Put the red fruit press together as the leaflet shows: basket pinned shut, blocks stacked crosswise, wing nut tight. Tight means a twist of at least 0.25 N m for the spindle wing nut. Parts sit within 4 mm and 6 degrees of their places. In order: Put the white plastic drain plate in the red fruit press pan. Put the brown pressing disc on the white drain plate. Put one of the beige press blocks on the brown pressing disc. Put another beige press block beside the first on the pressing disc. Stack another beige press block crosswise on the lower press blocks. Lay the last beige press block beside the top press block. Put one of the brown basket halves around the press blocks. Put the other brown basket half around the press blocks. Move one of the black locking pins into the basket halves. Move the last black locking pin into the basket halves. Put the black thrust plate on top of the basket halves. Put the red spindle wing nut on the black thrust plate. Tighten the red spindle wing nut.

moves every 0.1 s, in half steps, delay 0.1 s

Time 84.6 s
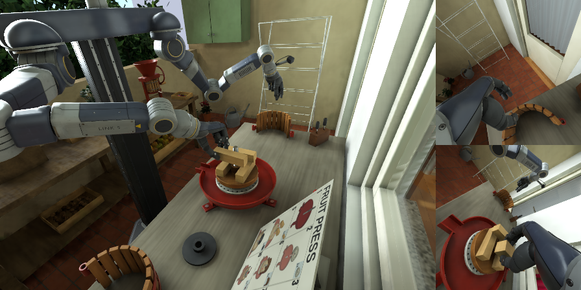C532 R493590382539592496550483585023t515526624i524564625m506566625r490542556l478542551e395532324 L570592506508597479452486413039t515481624i523426625m507426626r490460566l478461560e485577506

hold
R499512504499498497500
R497526508
R497534508497496495500e506522506
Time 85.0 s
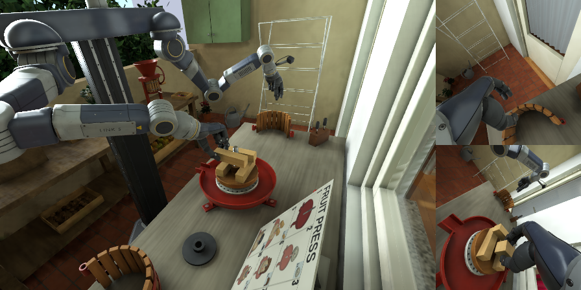C532 R493592383540592495549483585023t515526624i523564625m506566625r490543556l478542551e395533325 L570592506508597479452486413039t515481624i523426625m507426626r490460566l478461560e485577506

R500534506 Le500496506
R499528504497498497500 L496496501
R497522503499500497500 L496496501
R496514501
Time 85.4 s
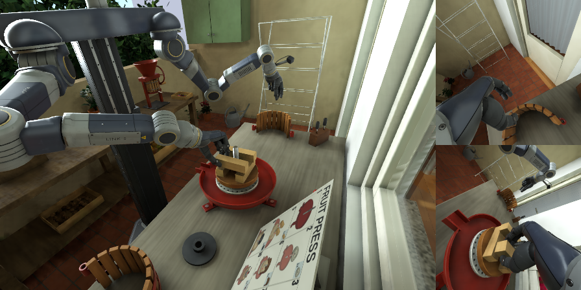C532 R493599384542591495547483586023t515526624i523564625m506566625r490543556l478542551e396537326 L569592506508598479452486413039t515481624i523426625m507426626r490460566l478461560e485577507

R496510499
hold
hold
Rt501514496i500493498m500494498 L498514499m500501500
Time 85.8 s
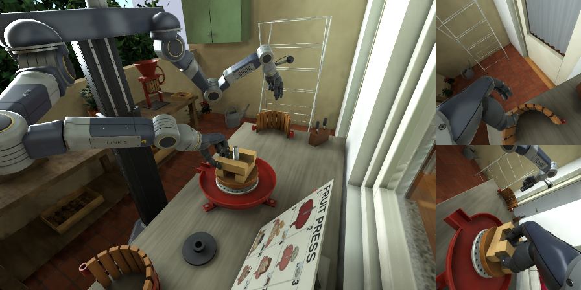C532 R493600384543590495548483586023t515526624i523564625m506565625r490543556l478542551e396539326 L569592506508597479452486413039t515481624i523426625m507426626r490460566l478461560e485577507

Rt500505499i500498499m500498499 L498530499t500495500i500502500m500503499
R498498499t500499500i500501500m500501500 L498536499t500497500i500503500m500504500
Rt500498500i499502500m500502500 L497532501t500497500i500501500m500502500
Rt500497500i499503500m500503500 L497524501t501492498i500504499m499504499r500500498l501500498
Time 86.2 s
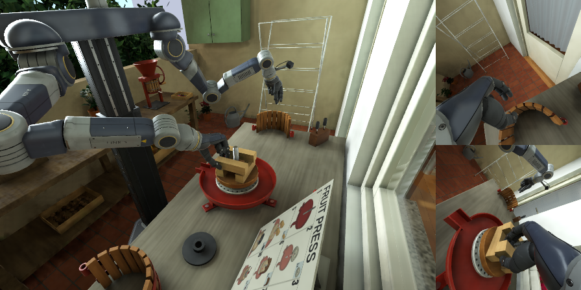C532 R493600384542590495548483586026t515525625i523565625m506567625r490543556l478542551e396539326 L570599506508597479452485414034t515477624i523428625m507429625r490460566l478461560e483579505

Rt500496500i500504500m500504500 L497514501t500499500i500501500m500501500r500499500l501500500
R497496501t500497500i501505500m500504500r500499502l500498504 Lt500494499i500504500m500504499r500500499l500500499
R497492501t500499500r500498506l500499503 Lt499501501i500501501m500500501r500500501l500500501
R496478501r500499504l501498506 Lt500497500i500501500m500502500
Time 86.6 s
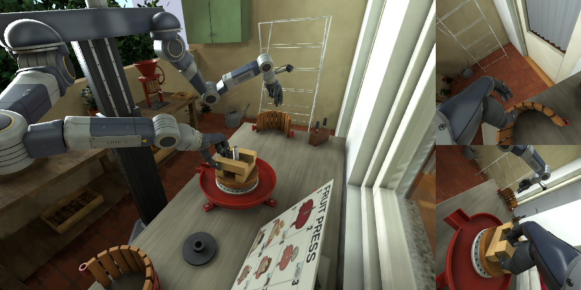C532 R494600384542590495548483586035t515521624i523571625m506572625r490542559l478540553e396538326 L570602506508597479452486413025t515472624i523432625m506433625r490460565l479460559e481580505

R494462500l500500503 Lt501491498i500505499m500505499r500499498l500500498
R482446498r500500502l500500503e487458487 Lt500502500i501500500m500499500r500500501l500501500
R470438494500504500500l500500502e477452486 Li500499500r500500501
R465454486504516501500r500500502e468452487
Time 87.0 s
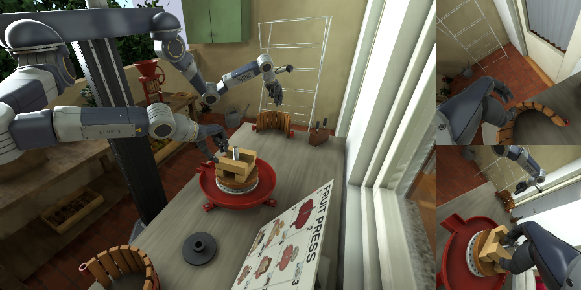C532 R490589383542590494549483586035t515521624i524572625m506572625r490541562l478540557e393530324 L570602506508597479452485413024t515472623i524433625m506433625r490460566l478461559e481580505

R467476478508526503500r500500502l501500501e470450490 Lt500503501
R471494473509532503500r500500502l501500501
R477500475510534501500
R479502476510536501500r500499501l500499501
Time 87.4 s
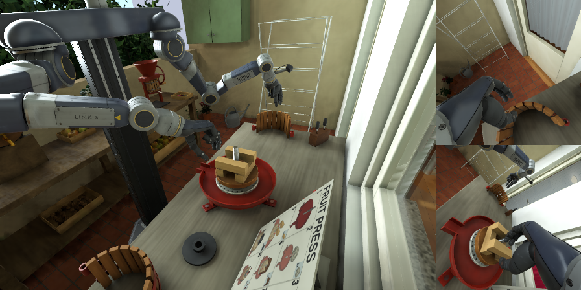C532 R485587378540591491564480574035t515521624i524572625m506572625r490541564l479540559e388522322 L569601506508597479452486413028t515475624i523432625m506431625r490460566l478461559e481580505

R479502476510536501500r500499501
R478500471510536501500
R478500471510536501500r500500501
R480502472508536503500
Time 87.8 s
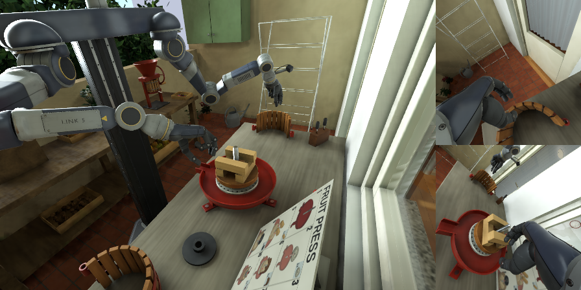C532 R481587373536593488582475552035t515522624i524572625m506572625r490540565l478539559e378533322 L570601506508597479452485413028t515475624i523432625m506431625r490460566l478461559e481580505

R479502474508536503500i500501500m500501500e466558518
R479502474509536503500e470552520
R480500472510536501500e474548521
R480500472508536501500
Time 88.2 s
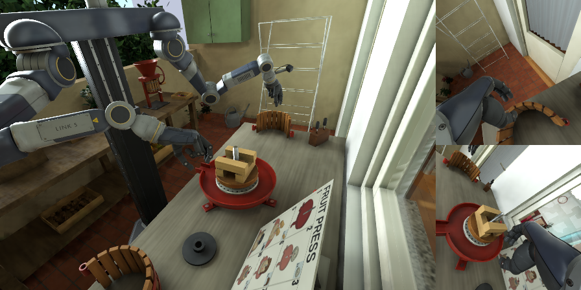C532 R476588367530594486593474526036t515522624i524572625m506573625r490540566l478539559e369547327 L570601506508597479452486413028t515475624i523432625m506431625r490460566l478461559e481580505

R478502471508536503500
R479502474508534503500
R481502475508532501500t500499500
R484502480508528501500
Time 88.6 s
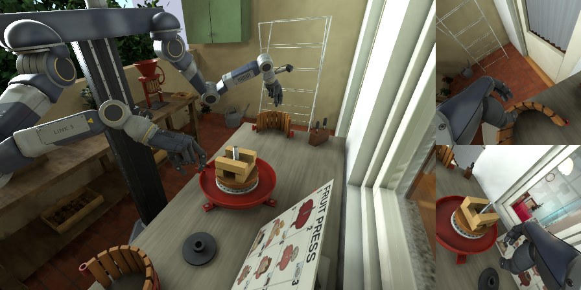C532 R472588360525596485596474496036t515521624i524573625m506573625r490540566l478539559e364558333 L570601506508597479452486413028t515475624i523432625m506431625r490460566l478461559e481580505

R485502482506524502500
R486500485504520501500
R489500488502516501500
R494500494502508501500
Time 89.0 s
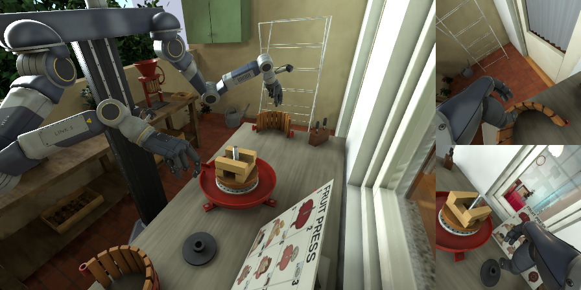C532 R469589356522596484595475480037t515521624i524573625m506573625r490540566l478539559e363562336 L570601506508597479452486413028t515475624i523432625m506431625r490460566l478461559e481580505

hold
hold
hold
L498516499
L498534499501498498500
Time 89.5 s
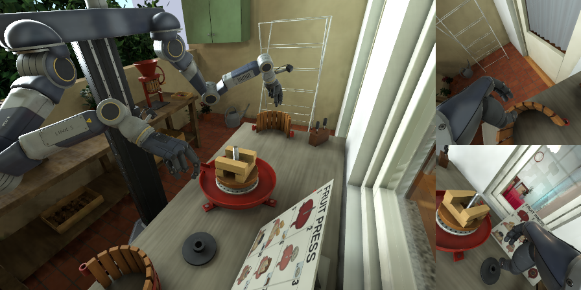C532 R469589356522596485595475479037t515521624i524573625m506573625r490540566l478539559e363563336 L570602506508597479452486413028t515475624i523432625m506431625r490460566l478461559e481581504

L498544499
L497544501e485510495
L497542501e486508497
L497534501
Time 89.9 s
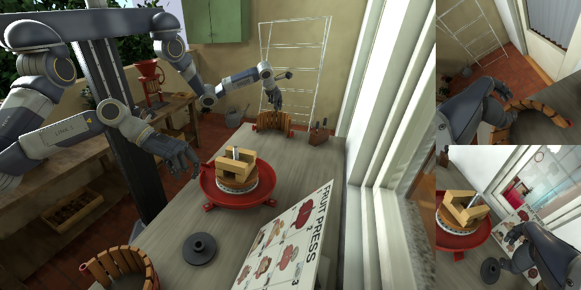C532 R469589356522596485595476479037t515521624i524573625m506573625r490540566l478539559e363563336 L570610506509597480453486413028t515475624i523432625m506431625r490460566l478461559e478583503

L496522499
L498512499
L498504499
hold
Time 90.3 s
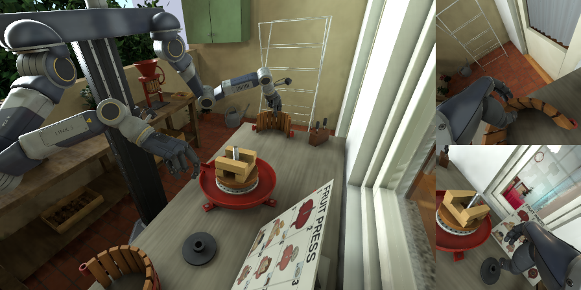C532 R469589356522596485595475479037t515521624i524573625m506573625r490540566l478539559e363563336 L570616506509598480453486413028t515475624i523432625m506431625r490460566l478461559e476584502

Lt500495500i500503500m500504500
Lt500494500i500504500m500505500
Lm500505500
Lt500495500i500504500m500505500
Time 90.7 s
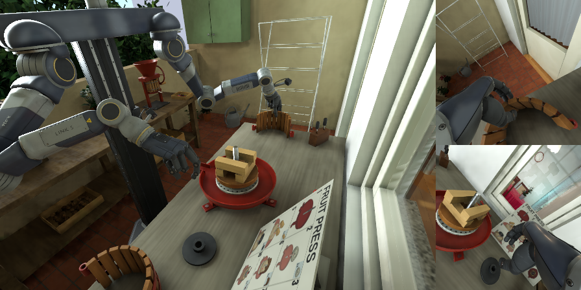C532 R469589356522596485595475479037t515521624i524573625m506573625r490540566l478539559e363563336 L570616506509597480453486413020t515470624i523435625m506435625r490460566l478461559e476584502

Lt500496500i500504500m500505500
Lt500496500i500504500m500505500
Lt500496500i500504500m500500499
Lt500495500i500504500m500499499
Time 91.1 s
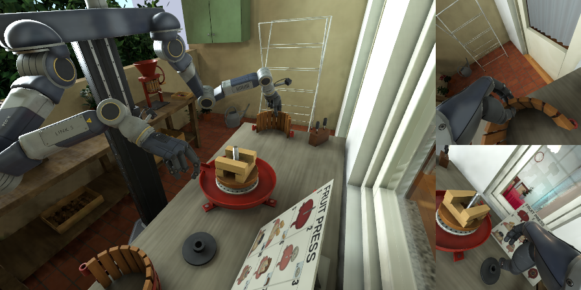C532 R469589356522596485595475479037t515521624i524573625m506573625r490540566l478539559e363563336 L570616506509597480453486413012t515466624i523439625m506439626r490460566l478461559e476584502

Lt500495500i500504500
Lt500499500i500501500
Lt501492497i499504498m500504499r500500499
R498498499 Lt502484493i498508496m499508497r500500497l501499498
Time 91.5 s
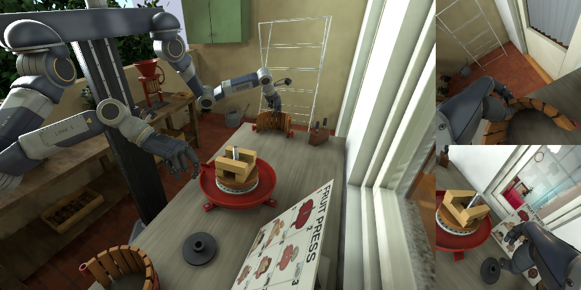C532 R469589356522596485595475479037t515521624i524573625m506573625r490540566l478539559e363563336 L570616506509597480453486413008t515463625i524441626m506439625r490460566l478461559e476584502

Lt502478491i498512496m499510496l501499497
L497498501r500500497
Li498511496r500500497l501500498
Lr500500497l500500498
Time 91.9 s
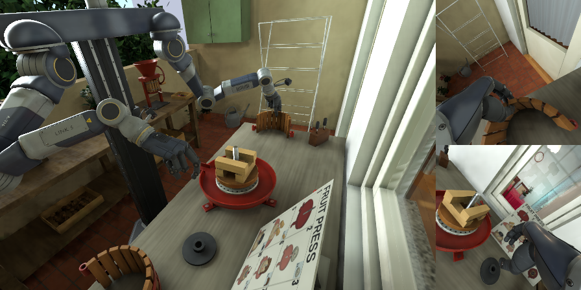C532 R469588356522596485595476479037t515521624i524573625m506573625r490540566l478539559e363562336 L570616506509598480453486413005t515461624i524442625m506441624r490460563l479461556e476584502

Lr500500497l500500498
R496500501501502498500 L497496501
R492500493501510498500 L496480499r500499497l500499498
R486500485503520497500 L495460496500502500500
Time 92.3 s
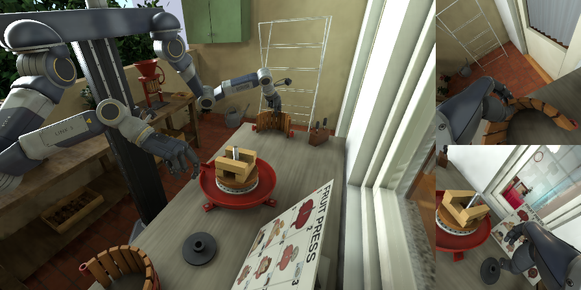C532 R469589356522596485594475478037t515521624i524573625m506573625r490540566l478539559e363563336 L569616506509598480453486413005t515461624i523442625m506441624r490460560l479460554e476584502

R480500477506530496500e491522520 L492440478500508500500
R477502473508536494500e492526525 L487426458500516500500r500499498l500499498
R476502471508536494500 L479416442500520500500
R476502471506536494500 L476414433497524501500
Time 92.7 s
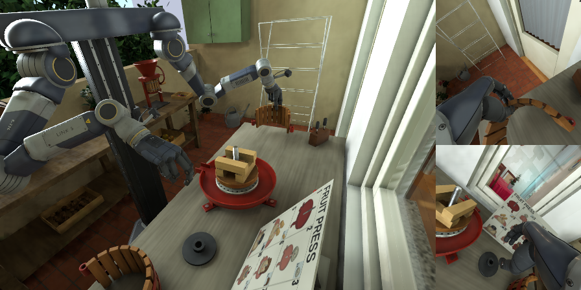C532 R465589351522596484586474456037t515521624i524573625m506573625r490540566l478539559e361568340 L568603499507598479446487417005t514462624i523442625m506441624r490458557l478459552e478583503

R476502471506536496500 L477416431497524501500t504479491r499499499e531480508
R478504471506536496500i500501500m500501500 L477418431499524502500e537476508
R478502471506538494500 L476416428499526502500e542472501
R478502471506538494500 L476418427497526501500e546468496
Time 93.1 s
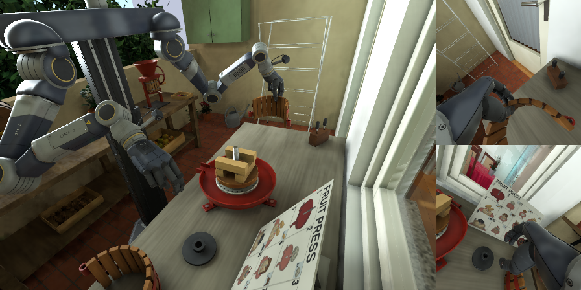C532 R460590344521596483567473430038t515521624i524573625m506574626r490540566l478539559e360575348 L562583482502598478430486430005t515462624i523442625m506441624r490458556l478459551e487578503

R476502471504536493500 L474424422497528501500e547468491
R475502473504536493500 L471432416497530501500e549468487
R475502473504536493500 L471444410499532502500e548456501
R478502471504536493500t500499500 L471456406499534502500e546446513
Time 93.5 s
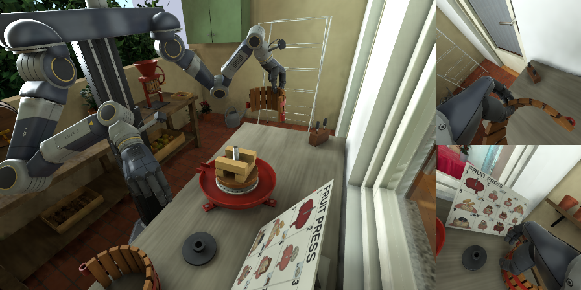C532 R456590338522596481547473416038t515521624i524573625m506574626r490540566l478539559e361579352 L557570467498597477418485444005t515462624i523442625m506441624r490458556l478459551e494573502

R478502471503538492500 L468468401497534503500e542456499
R477504473503538492500 L467480398497536503500e539464486
R477504473501536492500 L467488396499536502500e537458489
R478502471501536492500 L465494396499536502500e538446494
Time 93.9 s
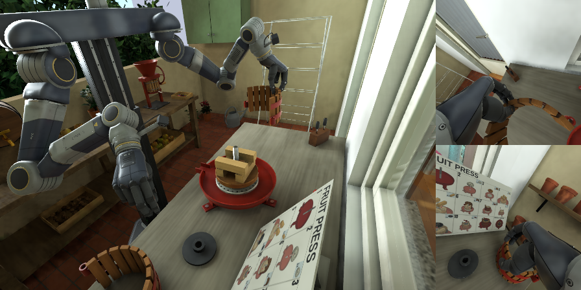C532 R452591332522595478519473406039t515520624i524573625m506574626r490540566l478539559e364583356 L550565445490597479407484468005t515462624i523442625m506441624r490458556l478459551e503563501

R477502473501536492500 L465496396497536501500e539440492
R477502473501536492500i500501500 L465498396497536501500e537448477
R477502473499536491500 L467500396497536503500e532468454
R477502473499536491500 L468500394499536504500e529480440
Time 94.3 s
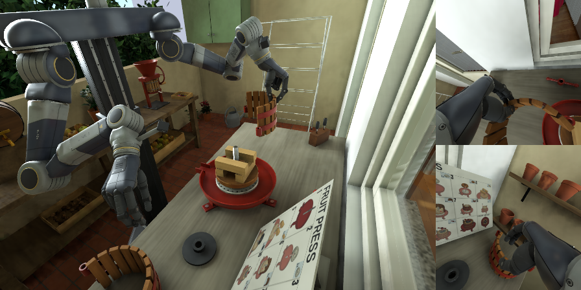C532 R447591326521594472492473404039t515520624i524574625m506574626r490540566l478539559e367585359 L542565422484597482402483494005t515462624i523442625m506441624r490458556l478459551e511551498

R478502471499536489500 L466502394499536502500e524484434
R478502471499536489500 L465504396497536501500
R480502478501532492500 L465506397497536501500
R484502484500524494500 L466508400499536502500
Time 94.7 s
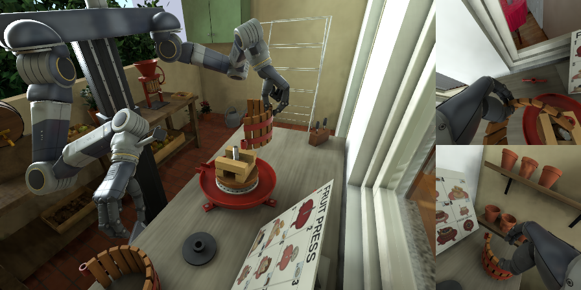C532 R443592319520592467464475410039t515520624i524574625m506574626r490540566l478539559e371586360 L535567399478597487404481521005t515462624i523442625m506441624r490458556l478459551e516548484

R489500488499516497500 L469508405500534500500e506486430
R492500493501510498500 L472506415500530500500e504486438
L479504436498522499500e501490454
L485504457497514501500
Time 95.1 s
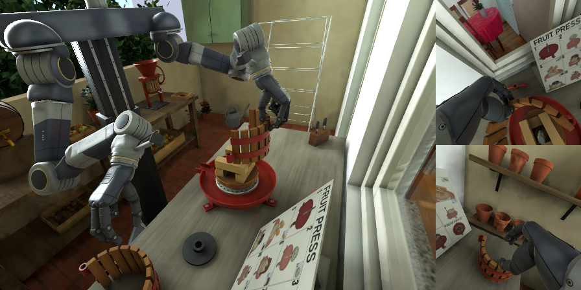C532 R441593317518592465454476414039t515520624i524574625m506574626r490540566l478539559e374586360 L529569380475597493412480544005t515462624i523442625m506441624r490458556l478459551e518545469

L491500476499508502500
L494498487500506500500
hold
L498498499
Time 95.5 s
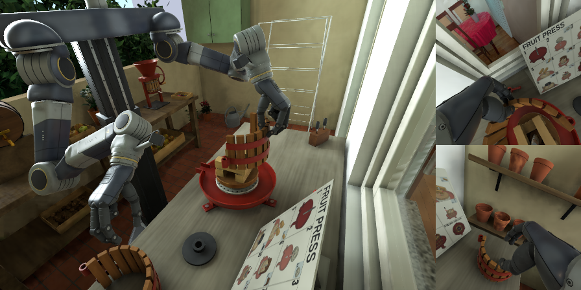C532 R441592317518592465454476414039t515520624i524574625m506574626r490540566l478539559e373586360 L527570374475597495415480549005t515462624i523442625m506441624r490458556l478459551e517544464

hold
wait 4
L499496504
hold
hold
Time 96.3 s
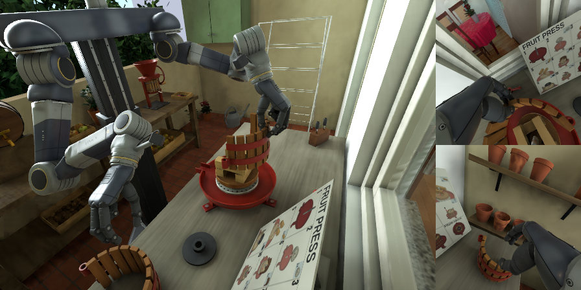C532 R441592317518592465454476414039t515520624i524574625m506574626r490540566l478539559e373586360 L527570374475597495415481549005t515462624i523442625m506441624r490458556l478459551e517544464

hold
L499514504501500503500
L499534504503498503500
L497552503505498504500
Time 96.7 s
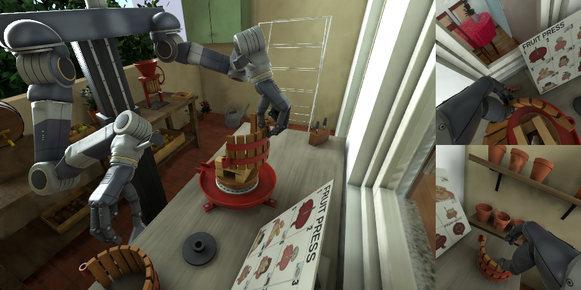C532 R441592317518592465454476414039t515520624i524574625m506574626r490540566l478539559e373586360 L527572375474596495415479549005t515462624i523442625m506441624r490458556l478459551e517546464

L495564503e490526505
L495572503e488532511
L496572505e485534512
L496568505e484534509
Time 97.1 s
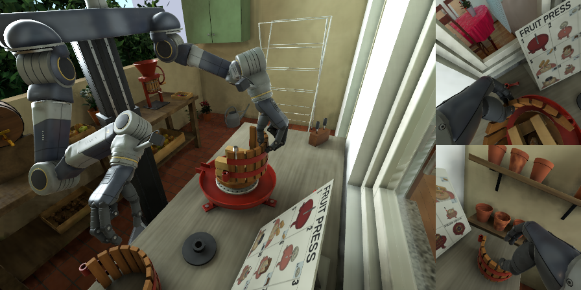C532 R441592317518592465454476414039t515520624i524574625m506574626r490540566l478539559e373586360 L527585375473596497415477548005t515462624i523442625m506441624r490458556l478459551e515551466

L494560506e485530508
L487542506e489522507
L485524508
L487514508
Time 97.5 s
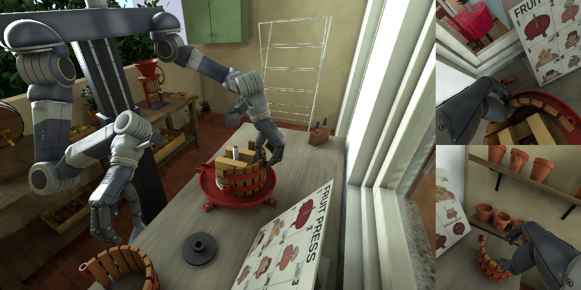C532 R441592317518592465454476414039t515520624i524574625m506574626r490540566l478539559e374586360 L525599376473596497415477548005t515462624i523442625m506441624r490458556l478459551e511559469

L494508506
hold
L497500501501500503500
L497498501
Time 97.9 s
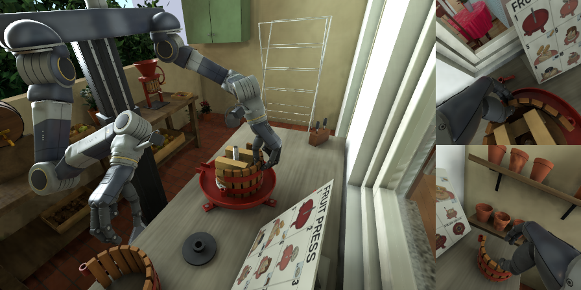C532 R441592317518592465454476414039t515520624i524574625m506574626r490540566l478539559e374586360 L524601377473596497415478548005t515462624i523442625m506441624r490458556l478459551e511560469

hold
R497496501 L497500501t502484494i499508498m500506498
R497482501 Lt501494498i500503499m500502499
R499466502 L497498501500500500500t500501500i500499500m500499500
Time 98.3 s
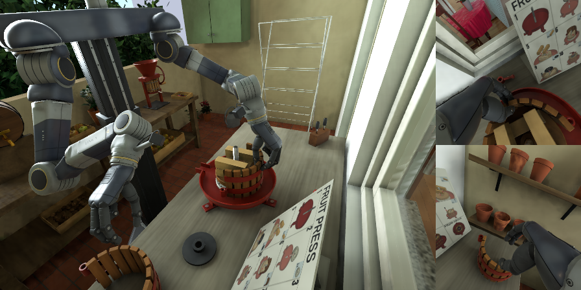C532 R441592317518592465454476414039t515520624i524574625m506574626r490540566l478539559e374586359 L524601377472596497415477548006t515462624i523442625m506441624r490458556l478459551e511560469

R499448502 Lt500502500i500498500m500498500
R500434500498500499500e546502507 Lt500503500i500497500m500496500
R500428500e567522546 Lt500504500i500496500m500496500
R499432504e578522558 L499496504t501507500i500495500m500495501r500500503l500500503
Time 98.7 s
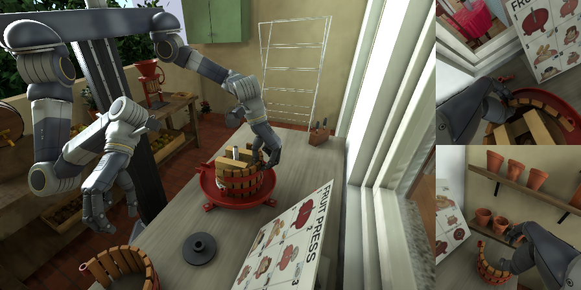C532 R441581317518592464454476415039t515520624i524574625m506574626r490540566l478539559e379585358 L524601376472596497415477548011t514465624i523440625m506438624r490458556l478459551e511560469

R497444503e567510546 Li500497500m500498501r500501504l500501503
R495460503e551504532 L499496502i500498500r500502507l501502506
R496474501e534500518 L498484499r500500504l501501503
R498484499e522498510 L498468499r500500504l500500503
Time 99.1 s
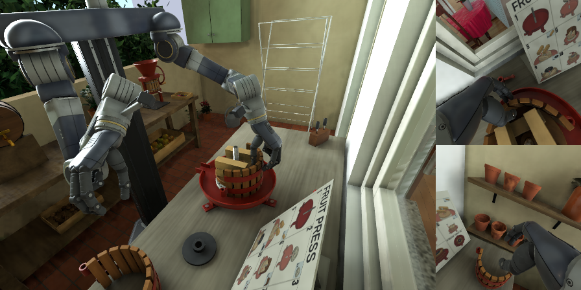C532 R441569317518592465454476414039t515520624i524574625m506574626r490540566l478539559e393588367 L524600377472596497415477548021t515471624i523435625m506435625r490459560l478460555e511560469

R498490499e511496504 L504448499l500500502
R497496501e506498502 L514436496t500501500i500499500m501499500r500500502
Re502498501 L534442511499494496500r500500502
L557460538499486491500t500502500i500498500m500498500l501500501
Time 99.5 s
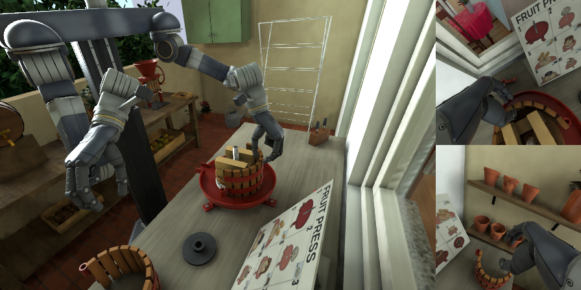C532 R441567317518592464454476415039t515520624i524574625m506574626r490540566l478539559e396588369 L526590376472596497415477548022t515472624i523435625m506435625r490459564l478460558e513555467

L568478561497480489500t500501500i500499500m500499500r500501501
L567494575496478488500t500502500i500498500m500499500e499504561
L564502579496478486500t500501500i500499500m500499500
L561502575498478487500t500502500i500498500m500498500
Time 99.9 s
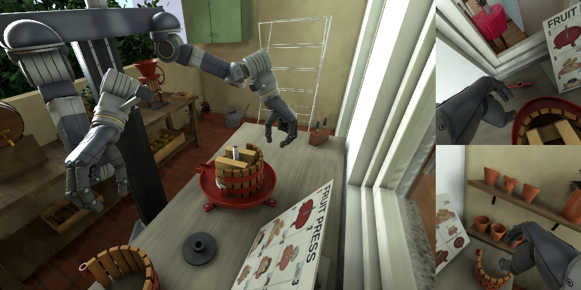C532 R441567317518592464454476415039t515520624i524574625m506574626r490540566l478539559e396588369 L540585387480598492408484536025t515473624i523433625m506433625r490460566l479460559e515553477

L554502567497480489500i500499500
L547502560497482489500e490504541
L538502549499486491500
L531500540500488494500
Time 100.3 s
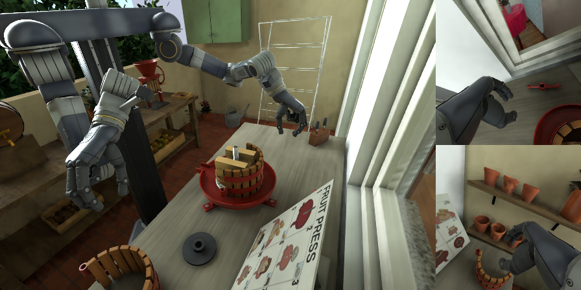C532 R441567317518592464454476415039t515520624i524574625m506574626r490540566l478539559e396588369 L554586403492599487402495521029t515475624i523431625m506431625r490460566l479460559e512556490

L517498525499492496500
hold
hold
hold
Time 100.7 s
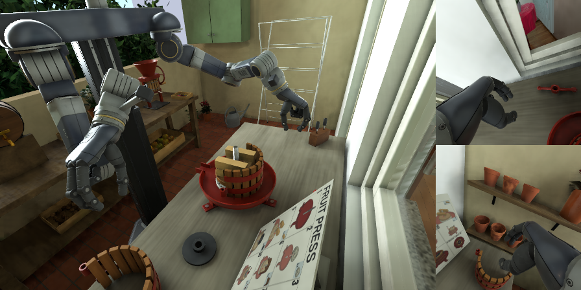C532 R441567317518592464454476415039t515520624i524574625m506574626r490540566l478539559e396588369 L558586407495599486401497517029t515475624i523431625m506431625r490460566l479460559e511557492

hold
hold
hold
L498498499
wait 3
R497500501
R499506497499500502500
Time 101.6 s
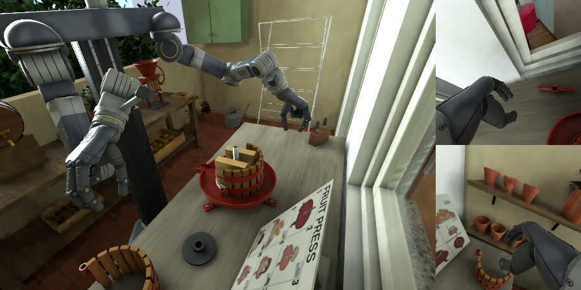C532 R441567317518592464454476415039t515520624i524574625m506574626r490540566l478539559e396588369 L558586407495599487401497517029t515475624i523431625m506431625r490460566l479460559e511556491

R498516493497502503500e483502494
R499528489495502503500e469504492
R499542489e461506495
R499554491497500501500e456508500
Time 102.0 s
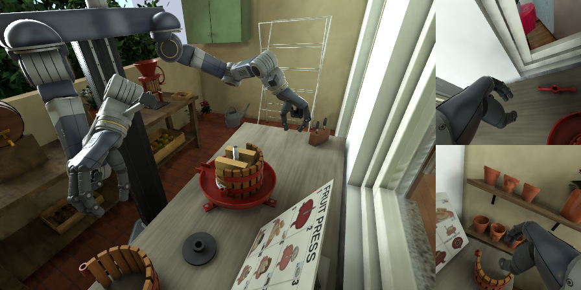C532 R441572315516591462454473416039t515520624i524574625m506574626r490540566l478539559e390589368 L558586407495599486401497517029t515475624i523431625m506431625r490460566l479460559e511556491

R497562495497500501500e453508503
R496568499e453508507
R496572505503500499500e456508511
R497570509505500497500e463506511
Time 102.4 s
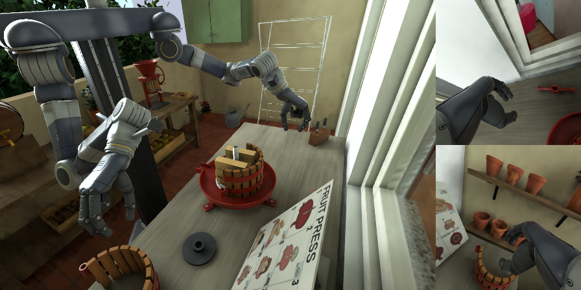C532 R441586314515591461454472416039t515520624i524574625m506574626r490540566l478539559e380591370 L558586407495599487401497517029t515475624i523431625m506431625r490460566l479460559e511556491

R498560512505500497500e471506511
R498546512503500497500e478504509
R499530510503500497500e485502506
R498514506e493500502
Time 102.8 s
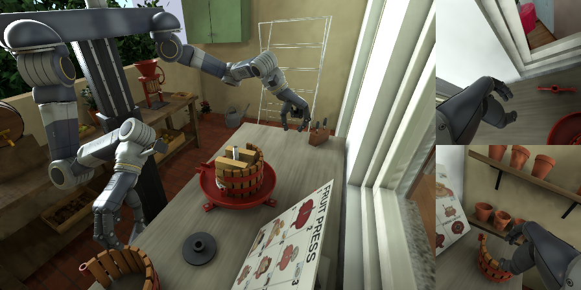C532 R441598316517591463453475415039t515520624i524574625m506574626r490540566l478539559e375592373 L558586407495599487401497517029t515475624i523431625m506431625r490460566l479460559e511556491

R497504503
hold
hold
R498502499t500502500i500498500m500498500 L508500513499496497500
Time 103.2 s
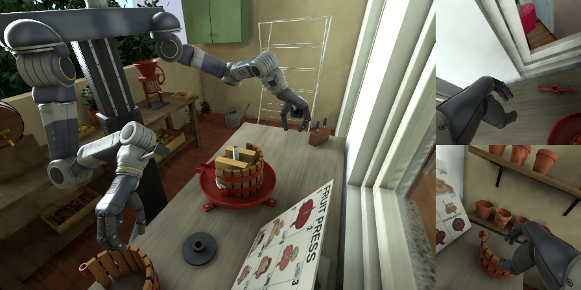C532 R441600317518592464453476415039t515520624i524574625m506574626r490540566l478539559e374592373 L558586407495599487401497517029t515475624i523431625m506431625r490460566l479460559e511556491

R498504499500498500500t501505499m500497499 L520500528499492496500t500501500i500499500m500499500
R497504501t500503500i500497500m500497500 L535500546498488493500
R497504501t500503500i500499500m500498500 L546500558497482489500t500502500i500498500m500499500e488506530
R497504501t500508499i500496500m500496499r500500498l501501498 L555502569498478487500m500499500e485506533
